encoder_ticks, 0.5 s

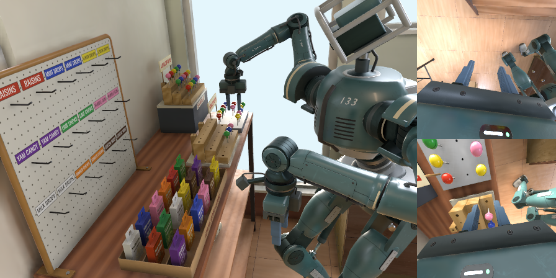R joints 37 135 -56 119 -63 67 -65, 205 -531 145, 0 -1 -100, -82 57 -1, 33. L joints 89 51 -80 108 -88 99 11, 435 217 124, 0 0 -100, -72 -69 0, 53. Torso joints 313. Base. Camera 774 756 686, -29 -85 -44, -93 36 -9
2473,3584,1409,3403,1329,2813,1303,33,3059,2626,1134,3282,1050,3171,2178,53,313,0,0,2048

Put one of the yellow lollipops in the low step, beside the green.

2525,3576,1249,3314,1315,2773,1154,33,3059,2626,1134,3282,1049,3171,2178,53,313,0,0,2048
